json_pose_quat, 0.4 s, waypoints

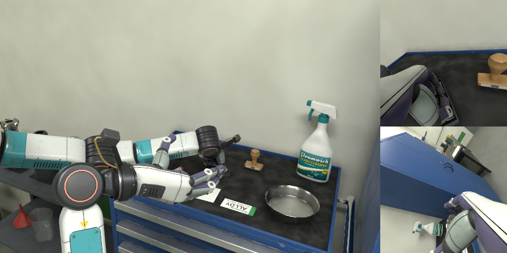R 523 -99 1262, 74 67 9, 65 -66 -38, 93, tips 15 -10 122, 21 103 119, 4 105 123, -13 105 119, -28 101 98. L 773 290 964, 40 -5 -91, -12 -99 0, 0, tips 18 -36 104, 19 -58 104, 7 -34 78, -8 -30 70, -17 -31 63. Camera 337 -606 1560, 30 87 -40, 95 -32 2
{"right": {"position": [0.523, -0.099, 1.262], "rotation": [0.393, -0.664, -0.116, -0.626], "gripper": 0.093, "thumb": [0.015, -0.010, 0.122], "index": [0.021, 0.103, 0.119], "middle": [0.004, 0.105, 0.123], "ring": [-0.013, 0.105, 0.119], "little": [-0.028, 0.101, 0.098]}, "left": {"position": [0.773, 0.290, 0.964], "rotation": [0.012, 0.977, -0.057, 0.207], "gripper": 0.000, "thumb": [0.018, -0.036, 0.104], "index": [0.019, -0.058, 0.104], "middle": [0.007, -0.034, 0.078], "ring": [-0.008, -0.030, 0.070], "little": [-0.017, -0.031, 0.063]}}

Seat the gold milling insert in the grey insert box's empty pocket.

{"right": {"position": [0.524, -0.098, 1.262], "rotation": [0.393, -0.664, -0.117, -0.626]}, "left": {"position": [0.773, 0.292, 0.964], "rotation": [0.012, 0.977, -0.056, 0.207], "thumb": [0.017, -0.036, 0.104], "index": [0.019, -0.059, 0.104], "ring": [-0.008, -0.030, 0.071], "little": [-0.016, -0.031, 0.063]}}
